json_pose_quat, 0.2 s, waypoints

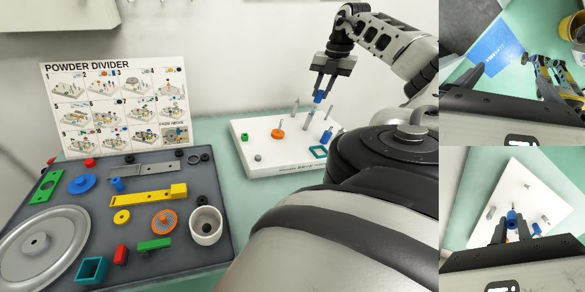R 223 -703 162, 0 0 -100, -99 -17 0, 21. L 215 440 197, 0 0 -100, 0 -100 0, 110. Base. Head -47 42. Camera 97 -61 421, 51 -55 -67, -73 -68 0
{"right": {"position": [0.223, -0.703, 0.162], "rotation": [0.001, 0.765, -0.644, -0.002], "gripper": 0.021}, "left": {"position": [0.215, 0.440, 0.197], "rotation": [0.001, -1.000, 0.000, 0.000], "gripper": 0.110}, "base": [0.000, 0.000, 0.000], "head": [-0.823, 0.732]}

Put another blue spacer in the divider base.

{"right": {"position": [0.222, -0.704, 0.154], "rotation": [0.002, 0.764, -0.645, -0.002], "gripper": 0.000}, "left": {"position": [0.215, 0.440, 0.198]}}
